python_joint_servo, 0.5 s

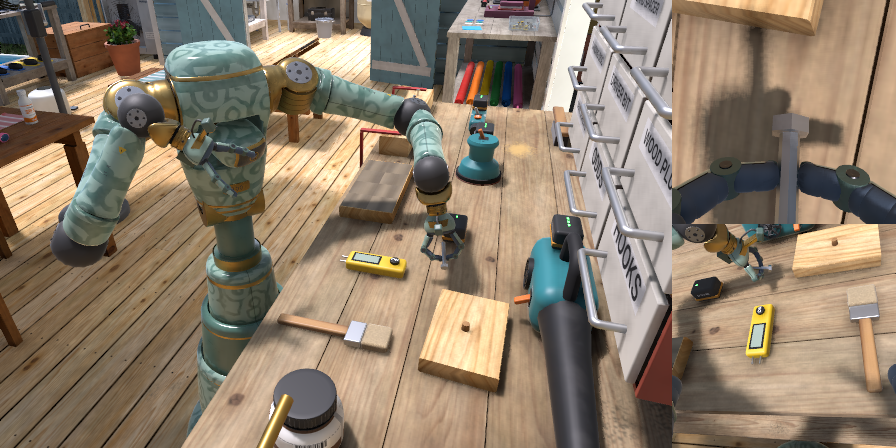R joints 46 33 -15 144 78 -93 123, 307 -45 261, 37 73 -58, 76 -59 -27, 83, tips 0 -50 96, 0 49 97. L joints 54 65 -60 101 60 -70 84, 438 295 47, 37 2 -93, -61 -75 -26, 5, tips 0 9 84, 0 -6 84. Torso joints 439. Camera 1027 -237 607, -76 38 -52, 46 89 -2
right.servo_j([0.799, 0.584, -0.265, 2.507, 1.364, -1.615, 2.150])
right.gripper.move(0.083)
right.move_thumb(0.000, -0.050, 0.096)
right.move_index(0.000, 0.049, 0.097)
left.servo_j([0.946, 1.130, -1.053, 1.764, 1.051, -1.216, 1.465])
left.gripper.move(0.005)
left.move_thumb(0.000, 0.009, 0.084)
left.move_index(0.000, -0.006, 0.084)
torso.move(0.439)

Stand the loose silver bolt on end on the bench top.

left.servo_j([1.070, 1.045, -1.129, 1.652, 1.010, -1.483, 1.191])
left.gripper.move(0.000)
left.move_thumb(0.000, 0.007, 0.083)
left.move_index(0.000, -0.002, 0.082)
